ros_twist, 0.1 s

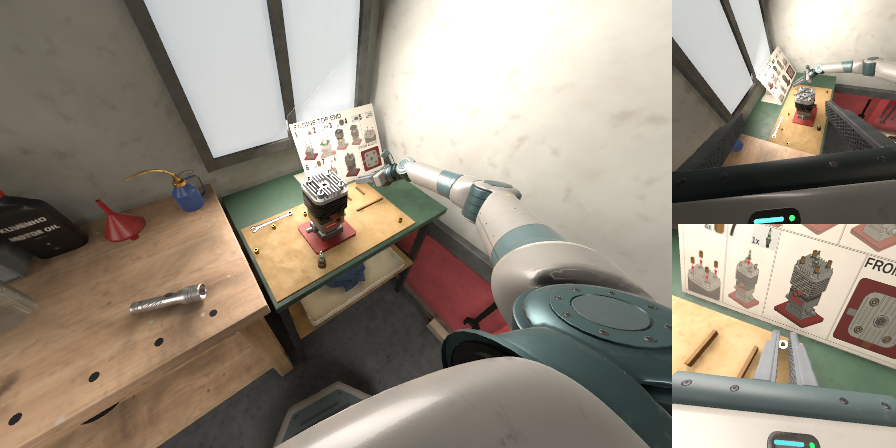R 855 -485 27, 75 34 -57, 41 -91 0, 14. L 488 202 650, 47 -71 -53, -84 -55 -1, 128. Base. Head -24 47. Camera 128 -33 642, 62 -28 -73, -41 -91 0

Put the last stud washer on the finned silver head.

right_twist: {linear: {x: -0.074, y: 0.078, z: 0.176}, angular: {x: 0.00, y: 0.00, z: 0.00}}
right_gripper: {position: 0.012}
left_twist: {linear: {x: 0.000, y: 0.000, z: 0.000}, angular: {x: 0.00, y: 0.00, z: 0.00}}
left_gripper: {position: 0.128}
cmd_vel: {linear: {x: 0.000, y: 0.000}, angular: {z: 0.00}}
head: {pan: 0.00, tilt: 0.00}
